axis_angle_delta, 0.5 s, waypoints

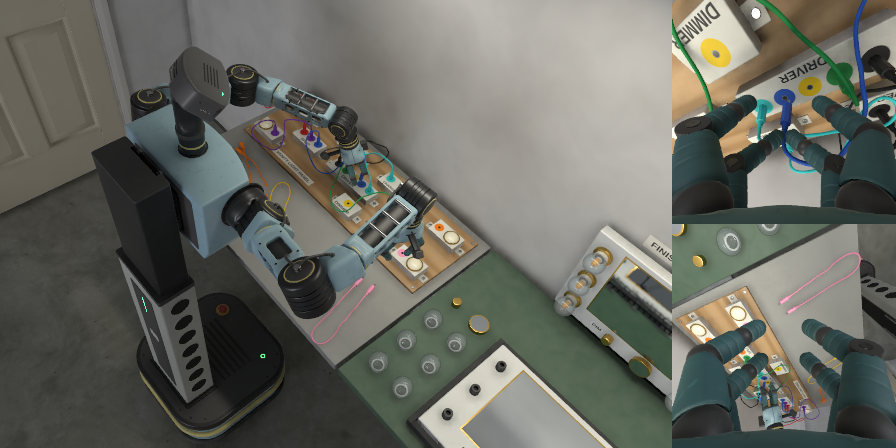R 310 -440 303, 5 13 -99, -92 40 0, 31, tips 19 -24 131, 19 24 131, -19 24 131, -19 -24 131. L 549 -81 98, 25 -15 -96, 51 86 0, 49, tips 18 33 131, 19 -32 131, -19 -6 128, -19 8 129. Base. Camera -440 -940 1500, 45 42 -79, 74 -66 7

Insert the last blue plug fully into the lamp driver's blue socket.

right position: 0.0 0.0 0.0; gripper: 3.1; thumb: 0.0 0.0 0.0; index: 0.0 0.1 0.0; middle: 0.0 0.0 0.0; ring: 0.0 0.0 0.0
left position: 0.1 -0.5 -0.8; gripper: 5.0; thumb: 0.0 0.0 0.0; index: 0.0 0.0 0.0; middle: 0.0 1.1 -0.6; ring: 0.0 -1.2 -0.7
base: 0.0 0.0 0.0
